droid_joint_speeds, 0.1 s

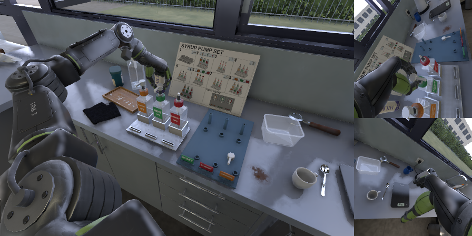R joints 99 23 -62 79 -119 99 -133, 584 -109 372, 0 0 -100, 100 0 0, 96, tips 15 -12 123, 21 106 124, 4 106 125, -13 107 122, -28 104 102. L joints 114 88 -105 72 118 -73 -52, 431 562 218, 4 -1 -100, -83 56 -4, 16, tips 15 -33 123, 23 -64 125, 6 -63 125, -10 -43 56, -22 -42 51. Torso joints 449. Base. Head 48 41. Camera 78 64 576, 50 56 -65, 74 -67 0

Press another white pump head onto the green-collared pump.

[0.00, -0.01, 0.00, -0.01, 0.00, 0.00, 0.00, 0.00, 0.000, 0.000, 0.000, 0.000, 0.000, 0.000, 0.000, 0.000, 0.000, 0.000, 0.000, 0.000, 0.000, 0.000, 0.000, -0.05, 0.00, -0.02, -0.02, 0.04, 0.06, -0.05, 0.99, 0.000, 0.000, 0.000, 0.001, 0.012, -0.005, 0.000, 0.013, -0.006, 0.000, 0.000, 0.000, 0.000, 0.000, 0.000, 0.000, 0.000, 0.000, 0.00, 0.00, 0.00]
